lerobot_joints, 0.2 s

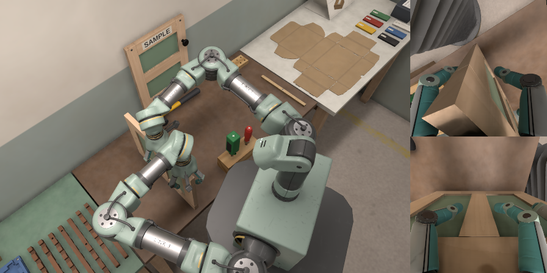R joints 102 24 -103 102 -110 96 98, 482 -85 205, 0 0 -100, -62 78 0, 66, tips 0 -41 147, 35 20 147, -36 21 147. L joints 90 8 -85 117 -127 116 139, 350 -34 207, -1 0 -100, 36 93 0, 65, tips 0 41 146, 35 -20 146, -35 -21 147. Torso joints 395. Base. Camera 60 353 1233, 25 -48 -84, -91 -42 -3
{"right_j1.pos": 102.5, "right_j2.pos": 24.5, "right_j3.pos": -103.3, "right_j4.pos": 102.1, "right_j5.pos": -109.9, "right_j6.pos": 96.0, "right_j7.pos": 98.1, "right_grip.pos": 46, "right_thumb_x.pos": 0.0, "right_thumb_y.pos": -41.1, "right_thumb_z.pos": 146.6, "right_index_x.pos": 35.3, "right_index_y.pos": 20.2, "right_index_z.pos": 146.6, "right_middle_x.pos": -35.6, "right_middle_y.pos": 20.7, "right_middle_z.pos": 147.0, "left_j1.pos": 89.6, "left_j2.pos": 8.2, "left_j3.pos": -84.6, "left_j4.pos": 116.8, "left_j5.pos": -126.9, "left_j6.pos": 116.4, "left_j7.pos": 138.5, "left_grip.pos": 46, "left_thumb_x.pos": 0.0, "left_thumb_y.pos": 40.9, "left_thumb_z.pos": 146.4, "left_index_x.pos": 34.8, "left_index_y.pos": -20.3, "left_index_z.pos": 146.5, "left_middle_x.pos": -35.1, "left_middle_y.pos": -20.6, "left_middle_z.pos": 146.7, "t1.pos": 395.5, "forward.pos": 0.0, "left.pos": 0.0, "turn_left.pos": 0.0}

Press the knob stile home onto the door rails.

{"right_j1.pos": 101.1, "right_j2.pos": 24.1, "right_j3.pos": -102.2, "right_j4.pos": 109.3, "right_j5.pos": -111.5, "right_j6.pos": 95.6, "right_j7.pos": 106.2, "right_grip.pos": 46, "right_thumb_x.pos": 0.0, "right_thumb_y.pos": -41.2, "right_thumb_z.pos": 146.9, "right_index_x.pos": 35.0, "right_index_y.pos": 19.8, "right_index_z.pos": 146.4, "right_middle_x.pos": -35.8, "right_middle_y.pos": 20.9, "right_middle_z.pos": 147.0, "left_j1.pos": 87.5, "left_j2.pos": 8.8, "left_j3.pos": -84.2, "left_j4.pos": 125.1, "left_j5.pos": -128.1, "left_j6.pos": 117.7, "left_j7.pos": 145.4, "left_grip.pos": 46, "left_thumb_x.pos": 0.0, "left_thumb_y.pos": 41.0, "left_thumb_z.pos": 146.3, "left_index_x.pos": 35.2, "left_index_y.pos": -20.4, "left_index_z.pos": 146.5, "left_middle_x.pos": -35.5, "left_middle_y.pos": -20.7, "left_middle_z.pos": 146.8, "t1.pos": 395.5, "forward.pos": 0.0, "left.pos": 0.0, "turn_left.pos": 0.0}
